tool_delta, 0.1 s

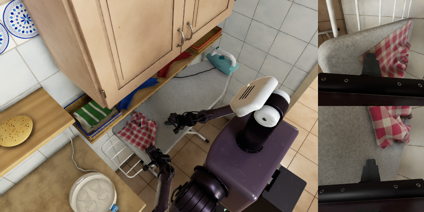R 30 1231 749, -64 70 32, -62 -72 31, 0. L -87 1244 558, -43 70 57, -43 -71 56, 0. Base. Camera 2140, -1 81 58, 100 2 0

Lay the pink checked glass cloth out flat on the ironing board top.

R500502501499505495500 L499490490501500500501 B500500500
